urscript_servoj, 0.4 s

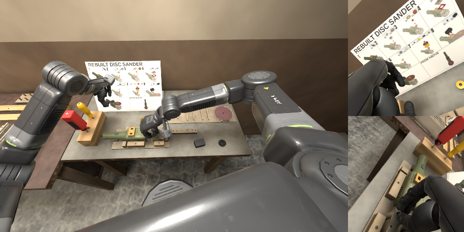R joints 75 33 -101 110 65 -41 9, 371 1 88, 0 -1 -100, 27 96 -1, 2, tips 15 37 124, 24 53 126, 7 55 125, -10 40 64, -21 39 58. L joints 55 32 -44 107 40 -92 39, 517 140 235, 0 0 -100, -98 18 0, 17, tips 17 -24 106, 17 -69 107, 6 -44 74, -10 -40 66, -22 -40 59. Torso joints 358. Base. Head -17 53. Camera 66 -22 640, 56 -18 -81, -30 -95 0
servoj([1.3137, 0.5820, -1.7619, 1.9183, 1.1430, -0.7070, 0.1531]) # right
rq_move(251) # right
set_thumb([0.015, 0.037, 0.124]) # right
set_index([0.024, 0.053, 0.126]) # right
set_middle([0.007, 0.055, 0.125]) # right
set_ring([-0.010, 0.040, 0.064]) # right
set_little([-0.021, 0.039, 0.058]) # right
servoj([0.9660, 0.5621, -0.7730, 1.8702, 0.7025, -1.6042, 0.6744]) # left
rq_move(209) # left
set_thumb([0.017, -0.024, 0.106]) # left
set_index([0.017, -0.069, 0.107]) # left
set_middle([0.006, -0.044, 0.074]) # left
set_ring([-0.010, -0.040, 0.066]) # left
set_little([-0.022, -0.040, 0.059]) # left
set_torso([0.358])
set_base([0.000, 0.000, 0.0000])
set_head([-0.3036, 0.9335])

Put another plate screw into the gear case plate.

servoj([1.3062, 0.5776, -1.7635, 1.9112, 1.1360, -0.7031, 0.1531]) # right
rq_move(255) # right
set_thumb([0.016, 0.039, 0.124]) # right
set_index([0.024, 0.052, 0.125]) # right
set_middle([0.007, 0.054, 0.125]) # right
set_little([-0.021, 0.039, 0.059]) # right
set_thumb([0.017, -0.024, 0.107]) # left
set_little([-0.021, -0.040, 0.059]) # left
set_base([0.000, 0.000, 0.0004])
